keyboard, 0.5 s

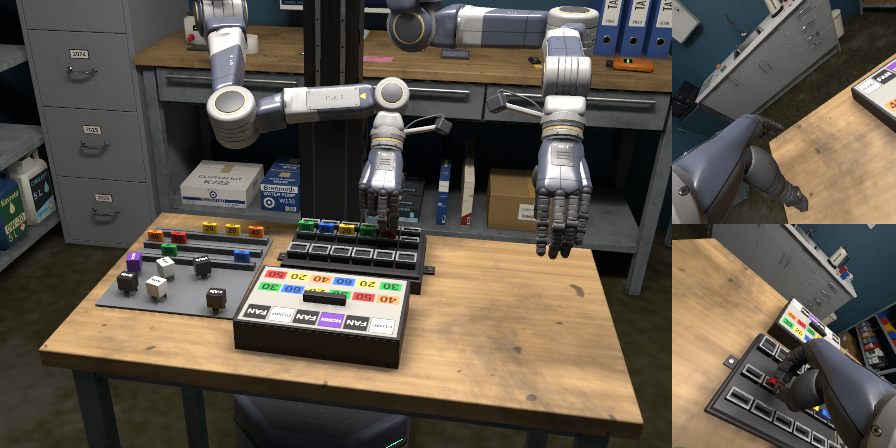R 102 599 1153, 0 100 0, -18 0 -98, 6, tips 15 36 123, 24 57 126, 6 57 124, -10 41 63, -22 40 57. L 319 496 934, -1 100 1, 17 -1 99, 96, tips 15 12 123, 21 -106 124, 4 -106 125, -13 -107 122, -28 -104 102. Base. Camera 1566, 0 46 89, 100 0 0

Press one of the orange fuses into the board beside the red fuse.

R> a54 r27 w13 z28 thumb 0 -1 0 index -1 3 -1 middle 0 2 0 ring 0 -1 2 little 1 -1 2
